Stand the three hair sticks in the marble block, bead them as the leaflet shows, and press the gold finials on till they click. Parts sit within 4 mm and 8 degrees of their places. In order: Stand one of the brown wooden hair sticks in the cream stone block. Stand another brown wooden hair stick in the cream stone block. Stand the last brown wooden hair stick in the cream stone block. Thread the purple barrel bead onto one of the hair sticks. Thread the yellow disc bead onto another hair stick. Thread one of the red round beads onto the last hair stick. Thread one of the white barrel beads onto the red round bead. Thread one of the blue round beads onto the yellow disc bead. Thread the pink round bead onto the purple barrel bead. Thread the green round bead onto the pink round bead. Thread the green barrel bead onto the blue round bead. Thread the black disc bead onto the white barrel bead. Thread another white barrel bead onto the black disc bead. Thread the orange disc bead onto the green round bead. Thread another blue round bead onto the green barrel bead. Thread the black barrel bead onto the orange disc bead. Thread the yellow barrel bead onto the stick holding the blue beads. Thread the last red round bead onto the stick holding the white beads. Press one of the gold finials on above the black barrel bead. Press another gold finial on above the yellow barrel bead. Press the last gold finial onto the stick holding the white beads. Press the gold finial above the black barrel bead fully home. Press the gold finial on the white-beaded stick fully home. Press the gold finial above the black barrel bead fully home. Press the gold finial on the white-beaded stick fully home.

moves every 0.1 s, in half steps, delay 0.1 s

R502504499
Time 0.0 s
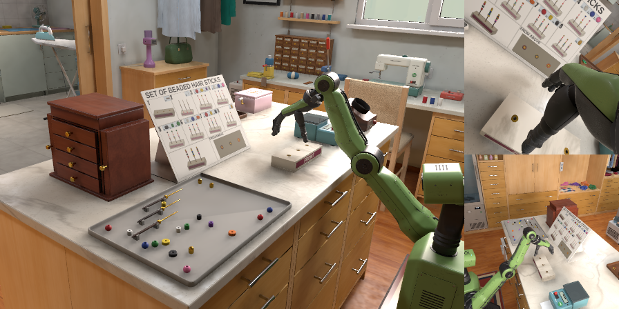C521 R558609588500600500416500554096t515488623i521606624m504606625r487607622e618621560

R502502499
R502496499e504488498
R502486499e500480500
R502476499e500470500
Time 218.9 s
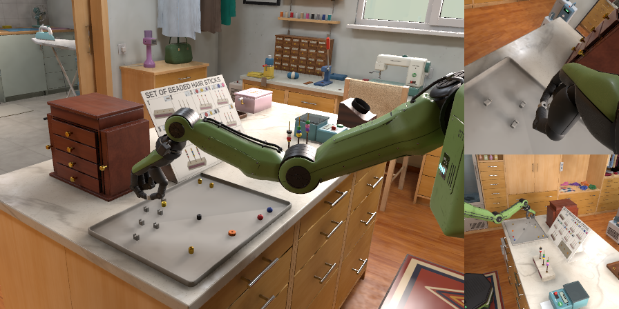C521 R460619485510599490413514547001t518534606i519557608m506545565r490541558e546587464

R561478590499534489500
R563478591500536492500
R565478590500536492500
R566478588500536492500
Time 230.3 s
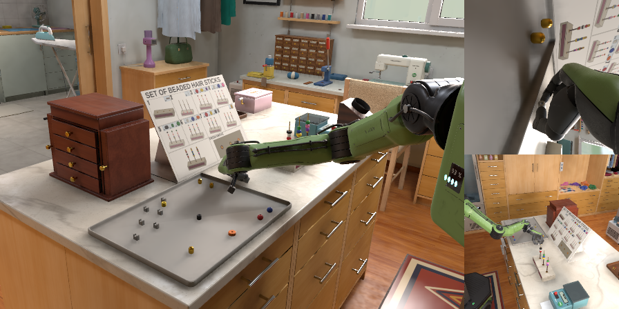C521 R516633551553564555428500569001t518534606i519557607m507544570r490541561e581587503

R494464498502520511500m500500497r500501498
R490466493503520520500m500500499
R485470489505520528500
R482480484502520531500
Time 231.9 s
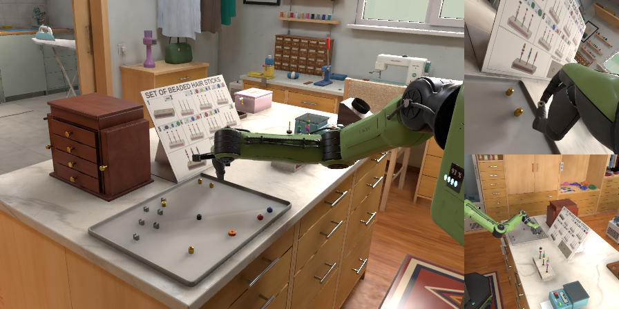C521 R497624533501595531490469595001t518534606i518557608m507544568r490542560e574590499

R475506472491516533500
R475504472491516533500
R477506471491516533500
R477506471489516532500
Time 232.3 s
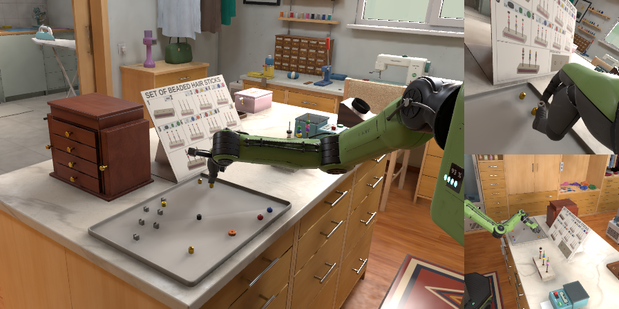C521 R492625527481595526508476597001t518534606i518557608m507544568r490542560e573593497

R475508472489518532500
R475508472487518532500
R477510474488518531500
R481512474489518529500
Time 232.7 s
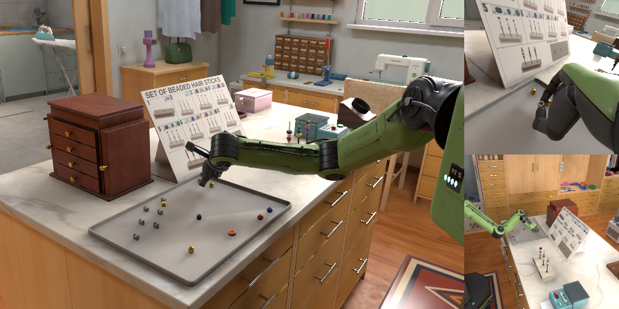C521 R486626522463590521525488596001t518534606i518557608m507544568r490542560e572596494

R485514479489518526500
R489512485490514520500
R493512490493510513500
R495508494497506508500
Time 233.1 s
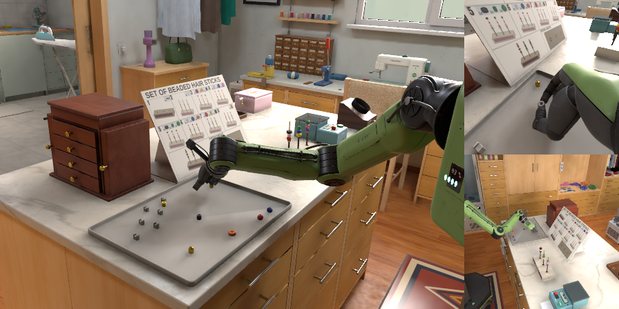C521 R484628518452585520536499593001t518534606i519557608m507544568r490542560e571598491

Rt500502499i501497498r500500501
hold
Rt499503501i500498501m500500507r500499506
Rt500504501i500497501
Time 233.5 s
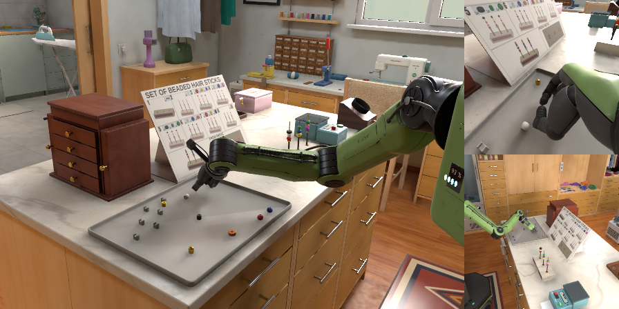C521 R484628518450585520537500593000t518536606i519554607m507543569r490541562e571598491

Ri500497501
Rt500499500i499502500
R491502489498496499500t500490501i498513500
R481500474497488498500
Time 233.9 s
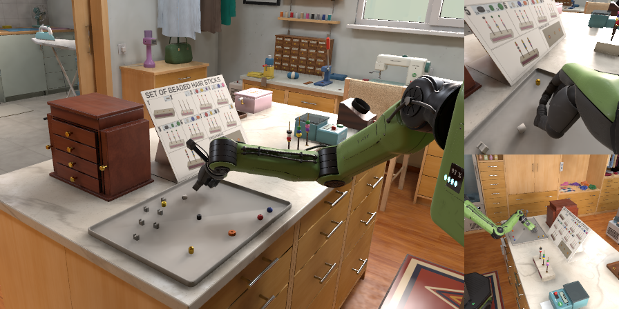C521 R483628517451585519536500593000t518536607i519556608m507544574r490541566e571598491

R467498457496478495500
R456498441495472494500t500497499
R451500431493466493500t500499499
R449502424493464493500
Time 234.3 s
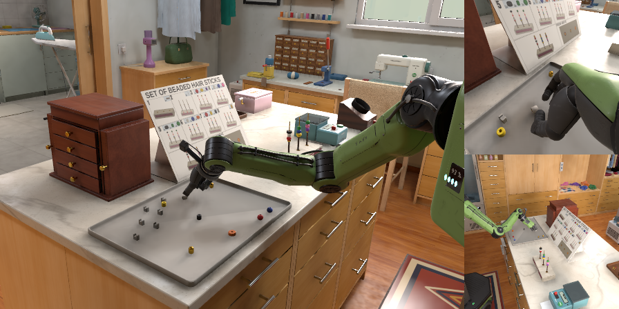C521 R475627506452588506518503598011t518529606i517565608m507544574r490541566e566601485

R450502422495464494500
R450502422496464495500
R448502421496462495500
R450502419498462496500
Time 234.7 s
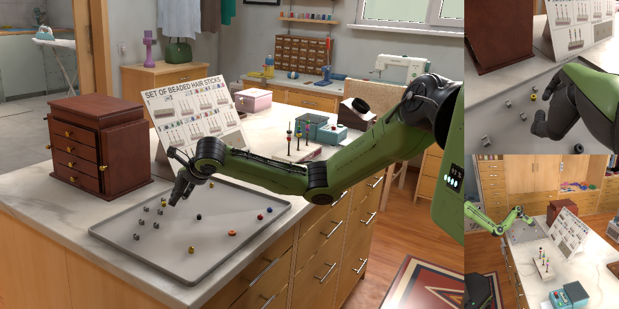C521 R465627490457590491491506599011t518529606i517565608m507544574r490541566e560605476

R451502418498462496500
R452502419500462497500
R452502419501462498500
R454504417501462498500
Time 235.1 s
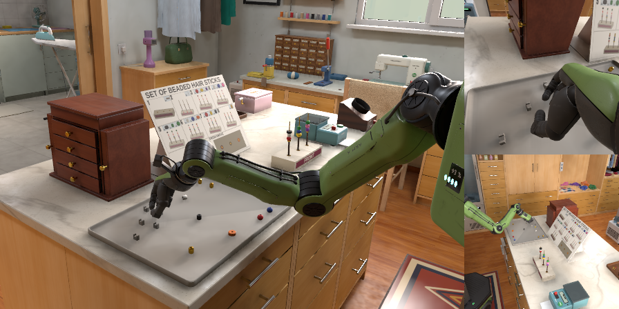C521 R456627472463591480464506593011t518529606i517565608m507544574r490541566e553607466

R455504416501464498500
R458502415503464500500
R458502415504462501500
R458504415506462502500
